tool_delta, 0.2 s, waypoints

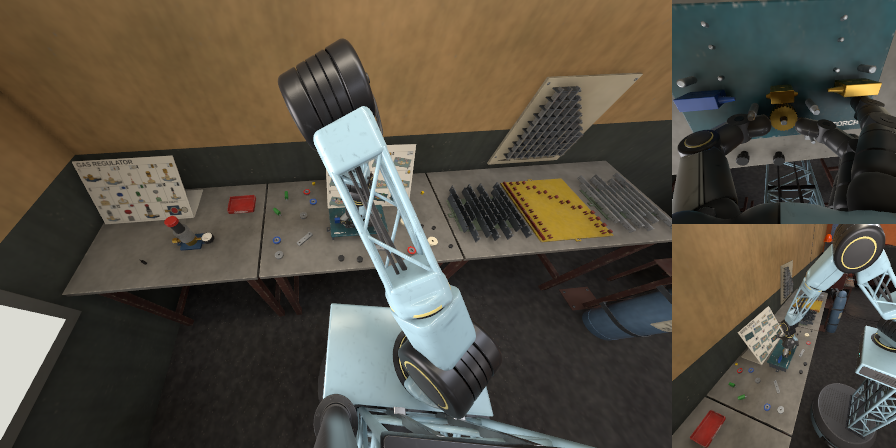R 105 847 568, 9 100 1, 100 -9 -1, 29, tips 0 -28 158, 30 95 176, 0 24 161, -30 104 173. Base. Camera 1771, 0 83 56, 100 0 0

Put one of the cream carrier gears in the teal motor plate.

R500504489500499500512t500492501i500510494m500506499r500506496 B500500500
